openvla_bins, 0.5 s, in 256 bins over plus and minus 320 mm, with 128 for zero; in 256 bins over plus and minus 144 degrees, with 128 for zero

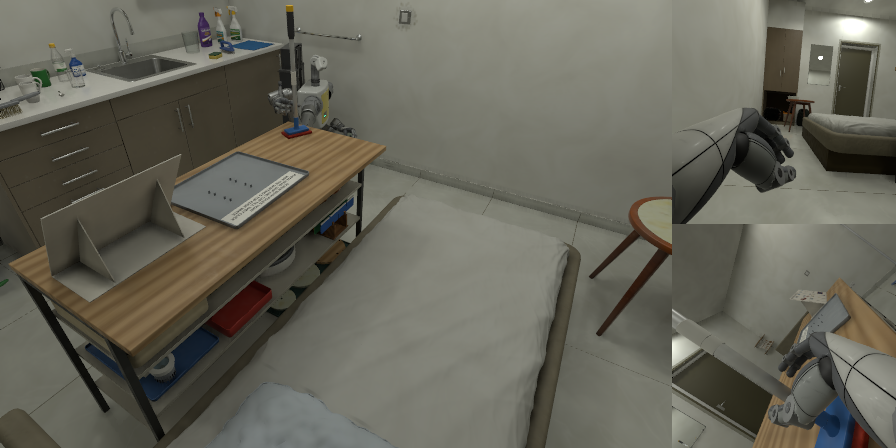R -211 -579 1968, 84 29 -46, -54 47 -70, 52, tips 13 17 134, 25 85 135, 7 85 135, -11 44 70. L 114 -634 3035, 14 94 -31, -86 27 43, 12, tips 16 -37 134, 25 -65 135, 7 -65 135, -11 -43 71. Base. Camera 1630, 0 -81 -58

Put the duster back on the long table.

122 125 131 128 128 128 131 128 128 128 128 128 128 128 128 128 128 128 128 128 128 128 128 128 128 30 128 128 128 128 128 128 128 128 128 128 128 128 128 128 128
